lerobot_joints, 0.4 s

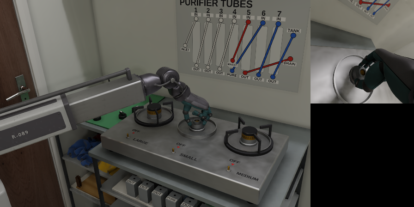R joints 33 97 218 -8 -60 13, 719 -447 108, 0 0 -100, 71 -71 0, 36, tips 14 19 122, 23 69 123, 5 70 123, -8 28 65, -16 31 57. Torso joints 578. Base. Camera -216 -939 706, 73 53 -44, 56 -82 -7
{"j1.pos": 33.2, "j2.pos": 96.6, "j3.pos": 217.6, "j4.pos": -7.9, "j5.pos": -60.4, "j6.pos": 13.4, "grip.pos": 38, "thumb_x.pos": 13.8, "thumb_y.pos": 18.7, "thumb_z.pos": 121.7, "index_x.pos": 23.4, "index_y.pos": 68.7, "index_z.pos": 123.0, "middle_x.pos": 5.5, "middle_y.pos": 70.4, "middle_z.pos": 122.9, "ring_x.pos": -8.0, "ring_y.pos": 28.3, "ring_z.pos": 65.0, "little_x.pos": -16.5, "little_y.pos": 30.9, "little_z.pos": 56.5, "t1.pos": 578.4, "forward.pos": 0.0, "left.pos": 0.0, "turn_left.pos": 0.0}

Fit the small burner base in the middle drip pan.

{"j1.pos": 33.2, "j2.pos": 96.5, "j3.pos": 217.2, "j4.pos": -7.9, "j5.pos": -60.4, "j6.pos": 13.5, "grip.pos": 37, "thumb_x.pos": 13.7, "thumb_y.pos": 18.1, "thumb_z.pos": 121.8, "index_x.pos": 23.5, "index_y.pos": 68.5, "index_z.pos": 123.8, "middle_x.pos": 5.1, "middle_y.pos": 70.9, "middle_z.pos": 123.0, "ring_x.pos": -8.3, "ring_y.pos": 28.2, "ring_z.pos": 63.9, "little_x.pos": -16.1, "little_y.pos": 30.9, "little_z.pos": 56.5, "t1.pos": 578.4, "forward.pos": -0.1, "left.pos": 0.1, "turn_left.pos": 0.0}
